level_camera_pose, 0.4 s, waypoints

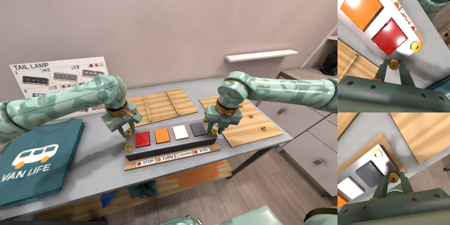R 192 391 277, 0 100 0, 99 0 -15, 32. L -169 392 272, 0 100 0, -69 0 -72, 32. Base. Head -14 46. Camera 1270, 0 72 70, 100 0 0
R548598319500600500599500485032 L458598318500600500431500428032 B500500500 E500500

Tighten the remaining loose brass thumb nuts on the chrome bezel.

R548598319500600500576500565032 L458598318500600500513500401032
